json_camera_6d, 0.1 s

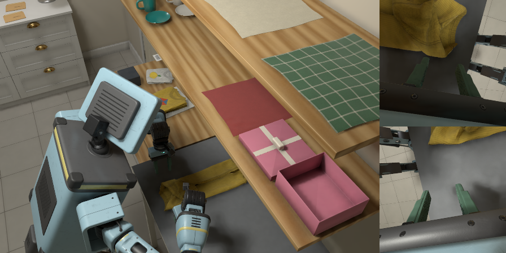R -30 375 1515, -22 51 83, 90 -23 38, 48. L -123 198 1693, 4 88 48, -92 22 -33, 51. Base. Camera 1449, -2 -71 -71
{"right": {"position": [-0.030, 0.375, 1.515], "rotation": [-0.384, -0.828, 0.408, 0.896, -0.229, 0.379], "gripper": 0.048}, "left": {"position": [-0.123, 0.198, 1.693], "rotation": [0.393, 0.429, -0.813, -0.918, 0.223, -0.327], "gripper": 0.051}, "base": [0.000, 0.000, 0.000]}

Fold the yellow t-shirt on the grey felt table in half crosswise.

{"right": {"position": [-0.030, 0.375, 1.515], "rotation": [-0.384, -0.829, 0.407, 0.896, -0.229, 0.379], "gripper": 0.048}, "left": {"position": [-0.123, 0.198, 1.693], "rotation": [0.393, 0.429, -0.813, -0.918, 0.223, -0.327], "gripper": 0.051}, "base": [0.000, -0.024, 0.000]}
